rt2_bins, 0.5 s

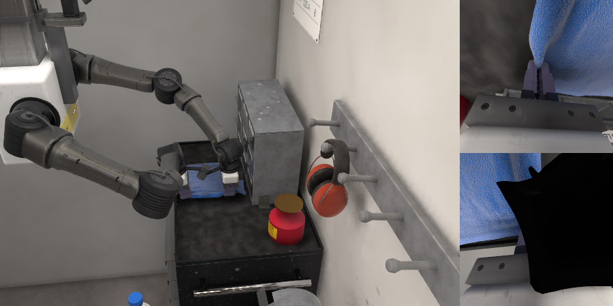R 441 -63 31, 24 0 -97, 1 -100 0, 4. L 594 -65 28, 0 0 -100, -1 100 0, 4. Base. Camera 456 -1242 983, 10 83 -55, 99 -12 0

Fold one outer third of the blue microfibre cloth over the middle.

0 129 154 155 128 128 128 240 128 154 155 128 128 128 240 128 128 128
